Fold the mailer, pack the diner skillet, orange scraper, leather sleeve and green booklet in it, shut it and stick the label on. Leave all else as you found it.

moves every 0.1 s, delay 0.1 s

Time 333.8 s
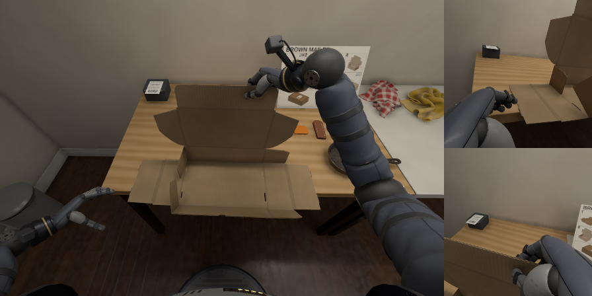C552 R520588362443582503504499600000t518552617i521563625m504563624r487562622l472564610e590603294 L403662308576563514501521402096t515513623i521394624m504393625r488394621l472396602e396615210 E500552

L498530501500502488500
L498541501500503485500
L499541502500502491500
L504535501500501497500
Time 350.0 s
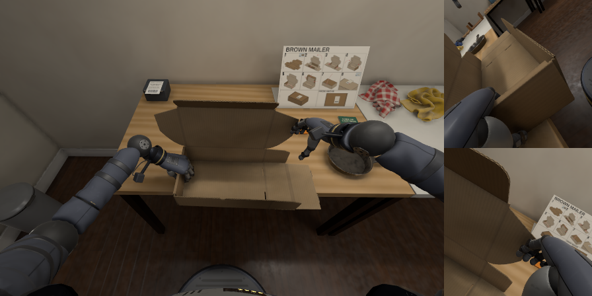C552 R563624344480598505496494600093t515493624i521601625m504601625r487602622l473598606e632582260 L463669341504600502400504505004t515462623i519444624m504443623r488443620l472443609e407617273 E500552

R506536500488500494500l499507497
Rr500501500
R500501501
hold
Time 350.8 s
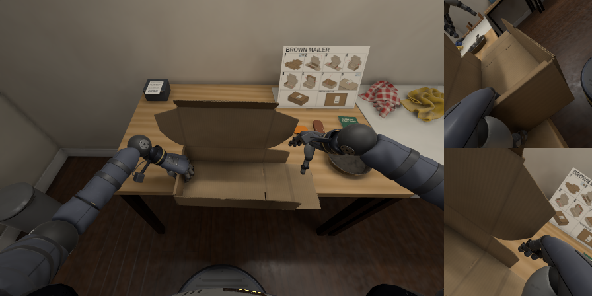C552 R565633343485599495496505600096t515488623i521605624m504606625r487607622l472603603e630585263 L463669341504600502400504505004t515462623i519444624m504443623r488443620l472443609e408617273 E500552

hold
hold
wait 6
Ri499500500m500495500r500499500
Ri497500500m500472496r500481501l501494503
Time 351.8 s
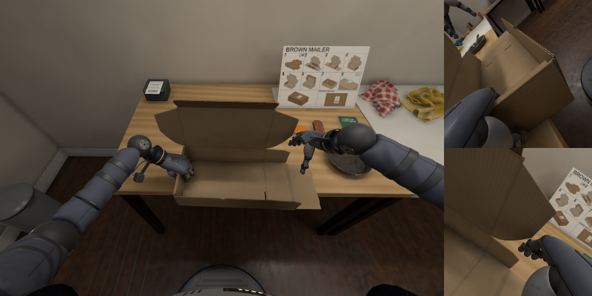C552 R565633343485599495496505600096t515488623i521605624m504606625r487607622l472605602e629586263 L463669341504600502400504505004t515462623i519444624m504443623r488443620l472443609e408617273 E500552

Ri496500500m501447477r501451490l503469507
Ri495500499m502448460r502438460l506441490
Rm502469456r502457449l506442462
Rr502483460l504469455
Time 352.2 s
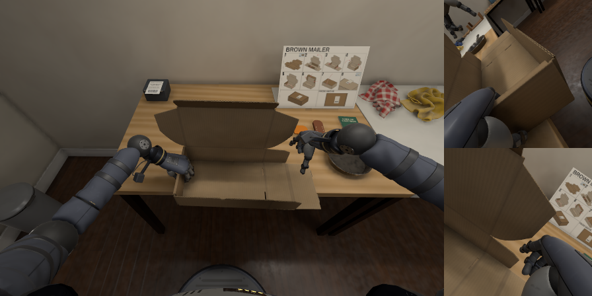C552 R565633343485599495496505600077t515488623i517605624m505554603r488556609l474570608e629586263 L463669341504600502400504505004t515462623i519444624m504443623r488443620l472443609e408617273 E500552

Ri500503499m500499489r501498484l501494468
Rm500499496l500501490
Rr500501496l501501496
hold
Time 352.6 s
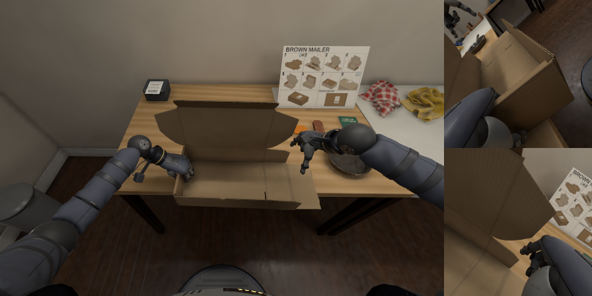C552 R565633343485599495496505600071t515488623i515604624m506544575r490540570l479539562e629586263 L463669341504600502400504505004t515462623i519444624m504443623r488443620l472443609e408617273 E500552

Rr500500498l500500498
Rr500500499l500500499
hold
hold
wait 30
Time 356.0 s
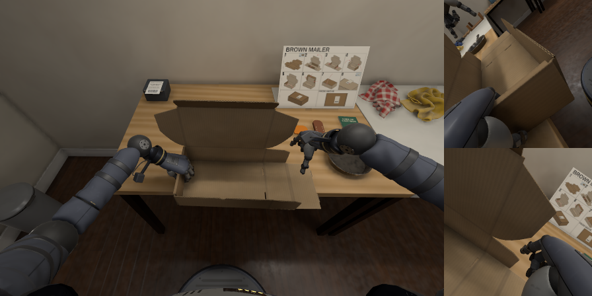C552 R565633343485599495496505600071t515488623i515605624m506543574r490540566l479539560e629586263 L463669341504600502400504505004t515462623i519444624m504443623r488443620l472443609e408617273 E500552

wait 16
R499501502e498507498
Re493518496
Re489526493
Re485530493
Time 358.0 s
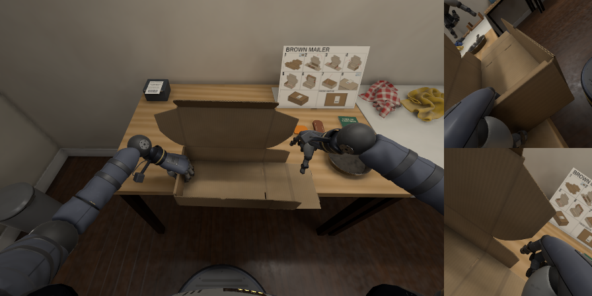C552 R565633344485599495496505600071t515488623i515605624m506543574r490540566l479539560e628589262 L463669341504600502400504505004t515462623i519444624m504443623r488443620l472443609e408617273 E500552

Re482532493
Re479533493
Re476533494
R499501502e472533495
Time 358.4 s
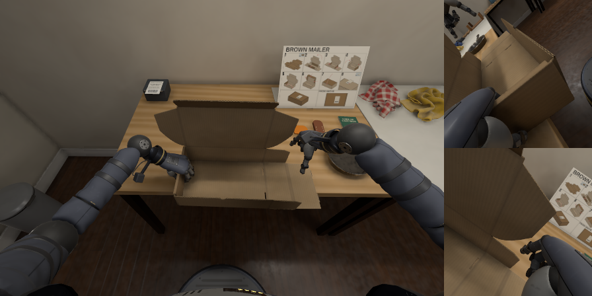C552 R565633343485599495496505600071t515488623i515605624m506543574r490540566l479539560e618606258 L463669341504600502400504505004t515462623i519444624m504443623r488443620l472443609e408617273 E500552

Re469532496
Re466531497
Re463529499
R500500502e461527500
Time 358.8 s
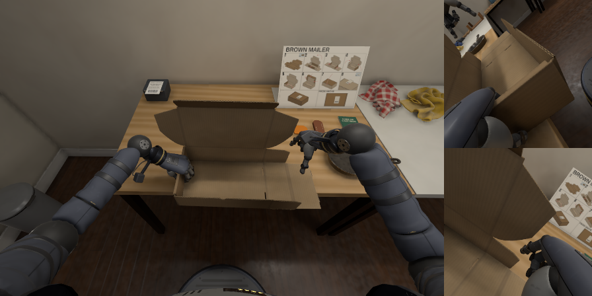C552 R565633343485599495496505600071t515488623i515605624m506543574r490540566l479539560e607617257 L463669341504600502400504505004t515462623i519444624m504443623r488443620l472443609e408617273 E500552

Re459524502
R499501502e457520503
Re467513503
hold
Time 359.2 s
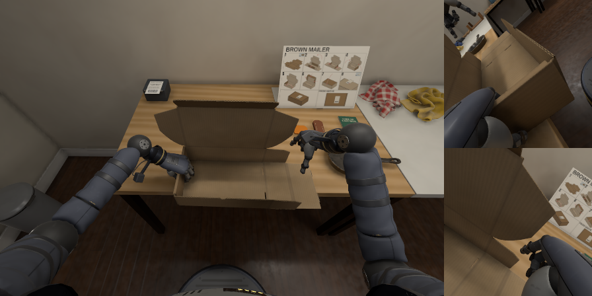C552 R565633343484599495496505600071t515488623i515605624m506543574r490540566l479539560e589627257 L463669341504600502400504505004t515462623i519444624m504443623r488443620l472443609e408617273 E500552

hold
hold
hold
hold
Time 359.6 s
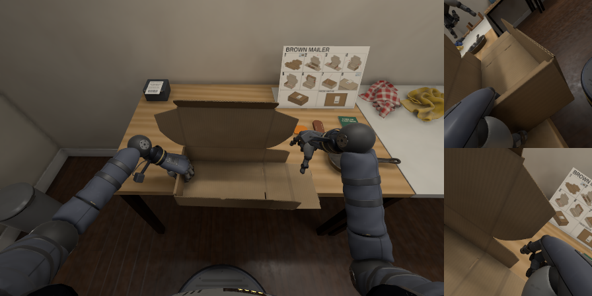C552 R565633343485599494496505600071t515488623i515605624m506543574r490540566l479539560e586629258 L463669341504600502400504505004t515462623i519444624m504443623r488443620l472443609e408617273 E500552

hold
R500503502
R504516503499500500500
R508529507
R509530524498500501500
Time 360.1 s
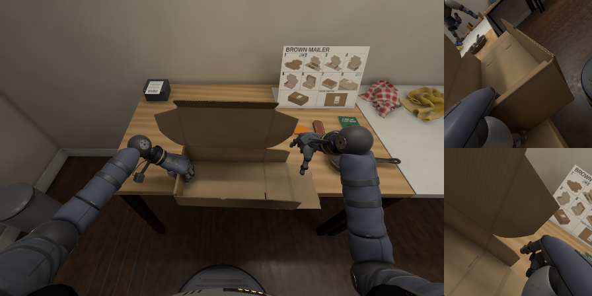C552 R567637344485599494496506600071t515488623i515605624m506543574r490540566l479539560e586629256 L463669341504600502400504505004t515462623i519444624m504443623r488443620l472443609e408617273 E500552

R507526538497500502500
R502529529
R498532507
R495522482502499497500
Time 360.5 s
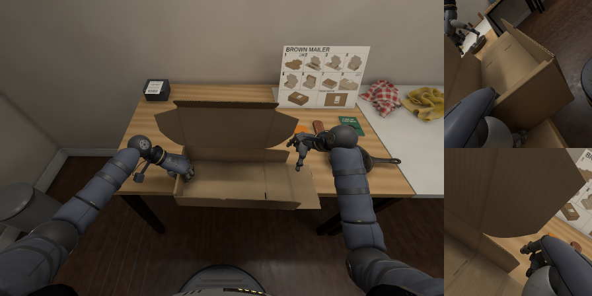C552 R569650354483598490495509599071t515488623i515605624m506543574r490540566l479539560e585628261 L463669340504600502400504505004t515462623i519444624m504443623r488443620l472443609e408617272 E500552

R492509466504497494500
R487502460505496492500
R480502461505495491500e495508459
R473502467504495492500
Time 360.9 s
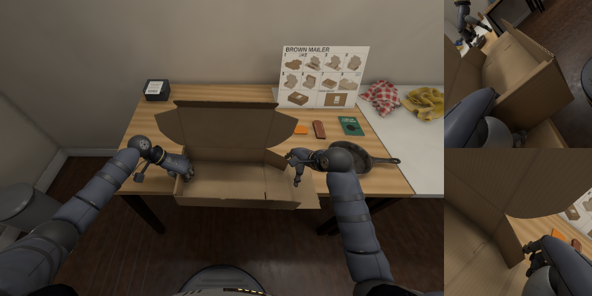C552 R565654340493600496491503600072t515488623i515606624m506543574r490540566l479539560e585631247 L463669341504600502400504505004t515462623i519444624m504443623r488443620l472443609e407617273 E500552

R466501475503495494500
R461501485502495497500
R459501495500496499500
R458501505e480504513
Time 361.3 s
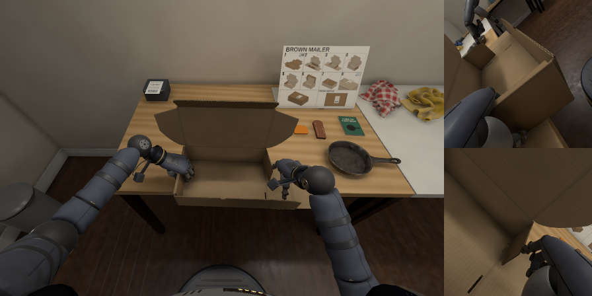C552 R550654330500600501484499599072t515488623i515605624m506543574r490540566l479539560e579634236 L463669341504600502400504505004t515462623i519444624m504443623r488443620l472443609e407617273 E500552

R459501514e489501524
R464502523e499497534
R470503529e498496538
R477503532e499494538
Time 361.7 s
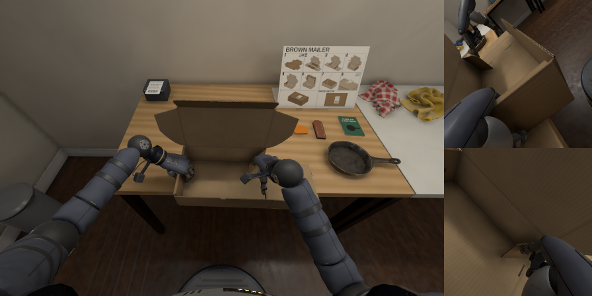C552 R534654337501600500484500599071t515488623i515604624m506543574r490540566l479539560e574634246 L463669341504600502400504505004t515462623i519444624m504443623r488443620l472443609e408617273 E500552

R485502528e501493531
R500500503i500503499
R514499476
R525499467i500503499
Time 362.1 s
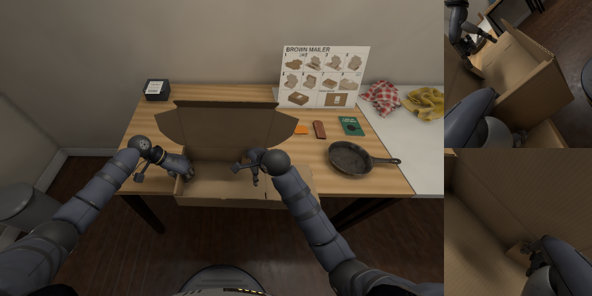C552 R530654341500600500483500599072t515488623i515605624m506543574r490540566l479539560e575632256 L463669340504600502400504505004t515462623i519444624m504443623r488443620l472443609e408617272 E500552

R531500471
R534501481i500499500
R534501490
R532500497
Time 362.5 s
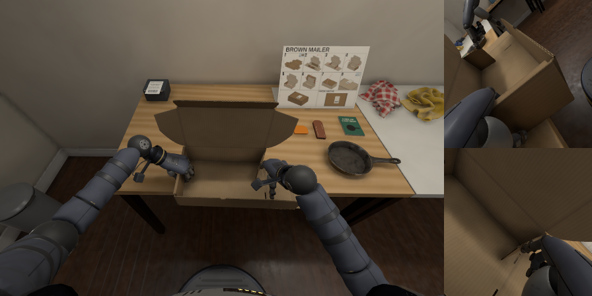C552 R544654331500600501484499599072t515488623i515606624m506543574r490540566l479539560e586631243 L463669341504600502400504505004t515462623i519444624m504443623r488443620l472443609e408617273 E500552

R528499501499501500500
R518488503
R508477502
R503472502
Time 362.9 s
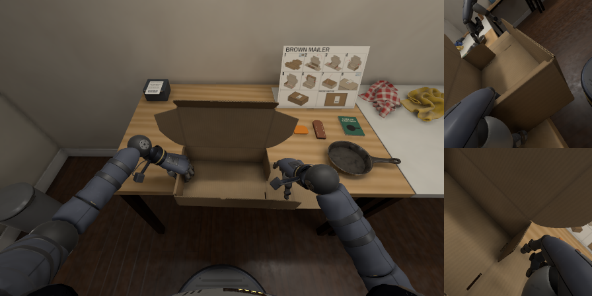C552 R554650330500600500484500599072t515488623i515605623m506543574r490540566l479539560e594628240 L463669341504600502400504505004t515462623i519444624m504443623r488443620l472443609e407617273 E500552

R502473502
R501484502
hold
hold
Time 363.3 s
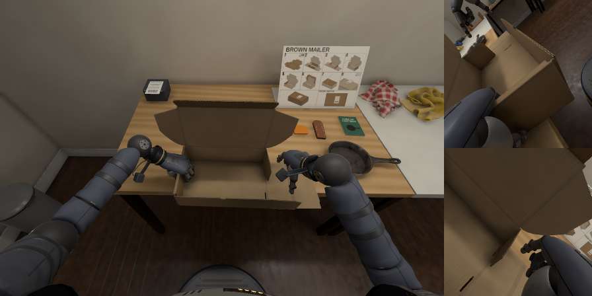C552 R554641330500600500484500599072t515488623i515605623m506543574r490540566l479539560e596627244 L463669341504600502400504505004t515462623i519444624m504443623r488443620l472443609e408617273 E500552

R499501501500501500500
hold
R500501502
hold
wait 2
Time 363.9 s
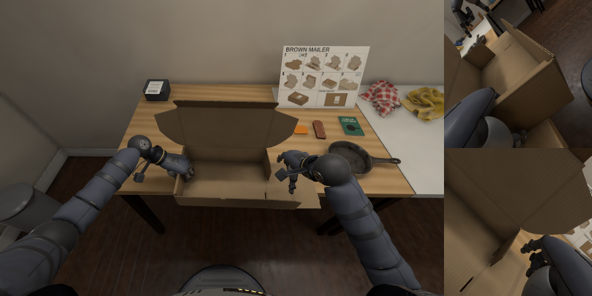C552 R554641330500600500485500599072t515488623i515605623m506543574r490540566l479539560e596627244 L463669341504600502400504505004t515462623i519444624m504443623r488443620l472443609e408617273 E500552

hold
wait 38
R501499496501494500500t500512502i500487502
R503498491503489501500t501516501i500481497
R505499489504487501500t500516497i500484495
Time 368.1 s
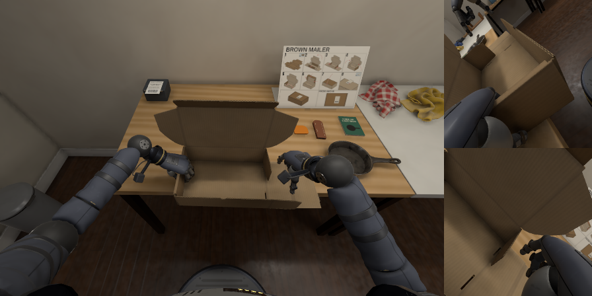C552 R555640329500600502479498598062t515494624i515598625m506543574r490540566l479539560e597626243 L463669341504600502400504505004t515462623i519444624m504443623r488443620l472443609e408617273 E500552

R505499489503487501500t500512491i500487484
R504500489503487501500t500513484i500492488
R504501489503488502500t501508488i500496493
R504504487503489502500t500505492i500498497
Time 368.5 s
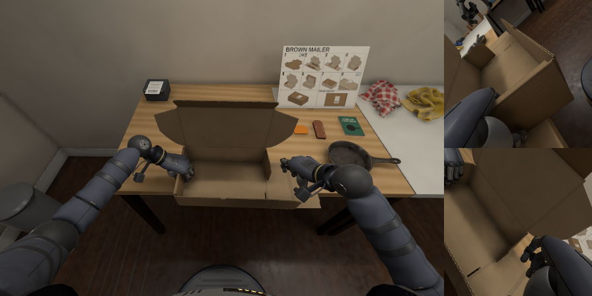C552 R557640323498600507461492592033t516513612i515579610m506543574r490540566l479539560e606621235 L463669341504600502400504505004t515462623i519444624m504443623r488443620l472443609e408617273 E500552

R504508486502490501500t499501499i500498499
R504510486502491501500t500505500i501495498m500500498r500500498l500500498
R504511486502491501500t500501500i500499500m500501500r500500499l500499500
R504512485501491501500t501504498i501497499m500500499r500500498l500500499
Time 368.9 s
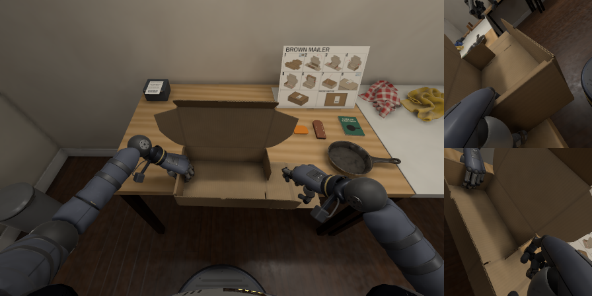C552 R559644316494599511446488583027t516518609i516575608m506543573r490540565l479539558e614613224 L463669341504600502400504505004t515462623i519444624m504443623r488443620l472443609e408617273 E500552

R504513487501492501500t501498498i500502499m500500501r500500501l500500501
R502519493501495501500t500498499i500502499
R500524500500498501500
R499527504
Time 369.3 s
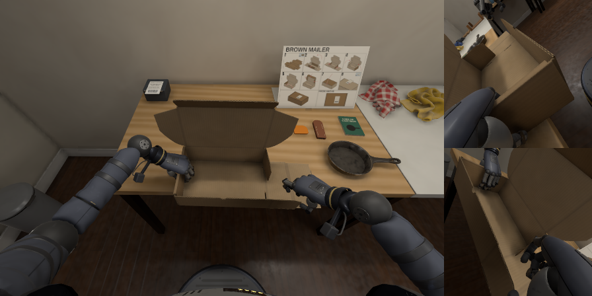C552 R560650312492599512440486579029t516517607i516577607m506543574r490540566l479539559e617609219 L463669341504600502400504505004t515462623i519444624m504443623r488443620l472443609e407617273 E500552

R499525508500499500500e492509503
R497514520500495500500e497509521
R495502533500490500500e503506540
R490497539500486499500e501505549
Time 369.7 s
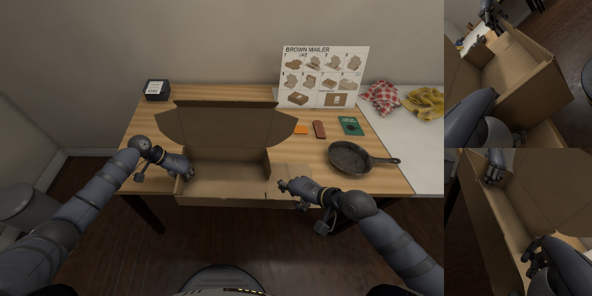C552 R559658318491599511435485575030t516516607i516578607m506543574r490540566l479539559e615612223 L463669341504600502400504505004t515462623i519444624m504443623r488443620l472443609e408617273 E500552

R483497537500485500500
R475497531500485500500
R470498526500485500500
R466499519500485500500
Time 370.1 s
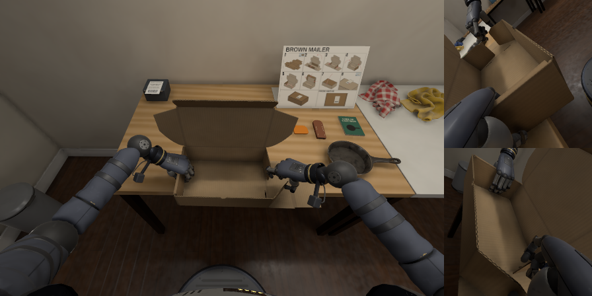C552 R550656332489599509420486558030t516516607i516578607m506543574r490540566l479539559e613615243 L463669341504600502400504505004t515462623i519444624m504443623r488443620l472443609e407617273 E500552

R463499512500485500500
R461500504501486500500
R461501497502487500500t500501499
R463501489502486500500
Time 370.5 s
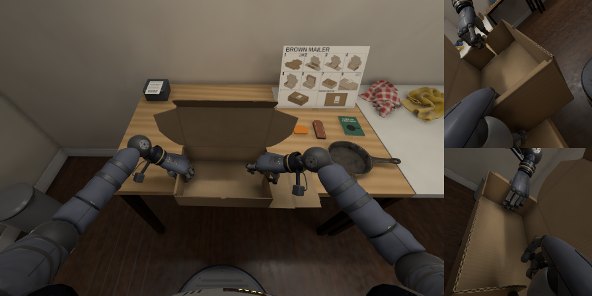C552 R532656335487599507408486537030t516516607i516578607m506543574r490540566l479539559e603619259 L463669341504600502400504505004t515462623i519444624m504443623r488443620l472443609e408617273 E500552

R466501483502486500500
R470502477502486500500
R474503472501487500500
R481503471500489500500
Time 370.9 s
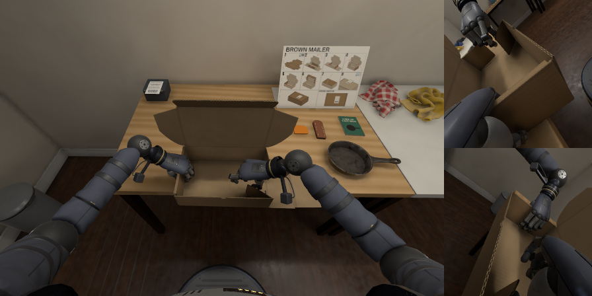C552 R520656326487599508403485518029t516517607i516578607m506543574r490540566l479539559e600621261 L463669341504600502400504505004t515462623i519444624m504443623r488443620l472443609e408617273 E500552

R488503477500493500500
R500501500500500500500
R511499523499507500500t501499500
R520499532499512500500
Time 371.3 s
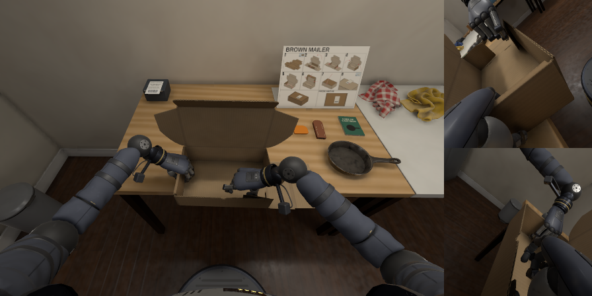C552 R517657322486599508402485513029t516517607i516578607m506543574r490540566l479539559e599622259 L463669341504600502400504505004t515462623i519444624m504443623r488443620l472443609e408617273 E500552

R524499530498513501500e503498500
R527499524498513501500
R529500520498512500500
R529500515498511500500
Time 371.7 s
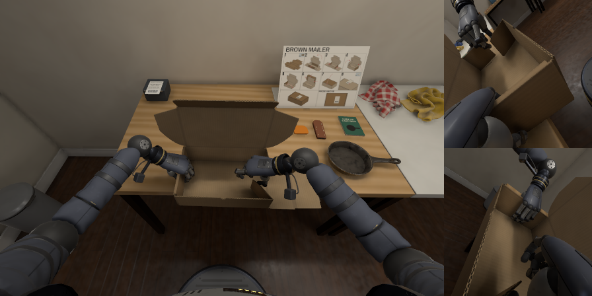C552 R528656333487599507406485532029t516516607i516578607m506543574r490540566l479539559e601620260 L463669341504600502400504505004t515462623i519444624m504443623r488443620l472443609e408617273 E500552

R528500510498511500500
R527501505499510500500
R523497501499509500500
R516477500
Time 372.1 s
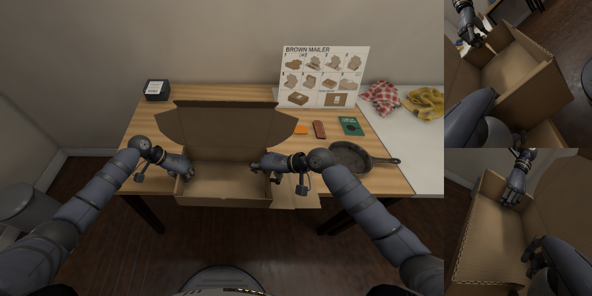C552 R541656336487599507412485546029t516516607i516578607m506543574r490540566l479539559e606618256 L463669341504600502400504505004t515462623i519444624m504443623r488443620l472443609e408617273 E500552

R512459497499504500500t499496504i499504505
R526466484496511504500t499492511i499511516e523485477
R542484469493519509500t499484517i499520517e530482448
R549493464492522511500t499477512i500521509e529476437
